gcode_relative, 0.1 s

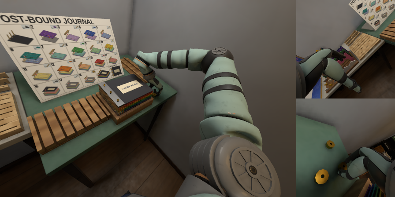R 469 -459 12, 0 0 -100, -86 -51 1, 9, tips 13 25 104, 13 56 105, 5 37 59. L 430 270 233, 0 0 -100, -100 0 0, 81, tips 13 10 103, 18 -89 104, 3 -90 105. Base. Head -44 32. Camera 223 -62 411, 41 -59 -69, -66 -72 22

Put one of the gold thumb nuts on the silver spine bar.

T1 G91 G1 X0.0 Y0.0 Z0.0 A0.0 B0.0 C0.0 S0.0
